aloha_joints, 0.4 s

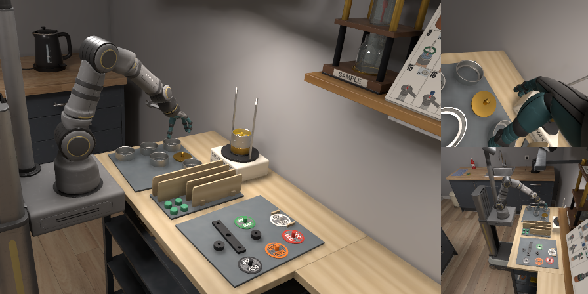R joints 5 13 22 119 -26 13 25, 492 130 984, 0 0 -100, 97 24 0, 81, tips 13 -11 103, 20 89 104, 6 89 105. Torso joints 579. Base. Camera -255 -1155 1663, 54 72 -44, 82 -56 8
[0.094, 0.222, 0.393, 2.077, -0.460, 0.230, 0.436, 1.00, 0.013, -0.011, 0.103, 0.020, 0.089, 0.104, 0.006, 0.089, 0.105, 0.579, 0.000, 0.000, 0.000]

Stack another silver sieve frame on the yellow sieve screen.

[-0.503, 0.127, 0.044, 2.312, -1.050, 0.130, 1.183, 1.00, 0.013, -0.011, 0.103, 0.020, 0.089, 0.105, 0.006, 0.089, 0.105, 0.579, 0.000, 0.000, 0.000]
